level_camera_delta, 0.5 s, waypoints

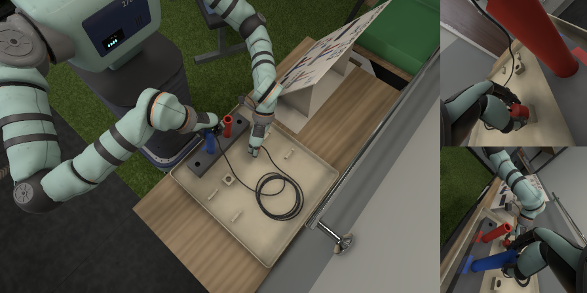R -36 576 257, 5 99 -14, 94 0 35, 20, tips 11 22 104, 20 55 105, 6 55 104. L 112 704 268, 14 99 -4, 27 0 96, 21, tips 13 -22 104, 20 -55 105, 6 -56 105. Base. Camera 1469, -1 93 36, 100 1 0

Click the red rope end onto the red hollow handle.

R500495499500500501485t503521493i498489497m500491497 L501500499500500500485t501484496i498508498m500508497 B500500500
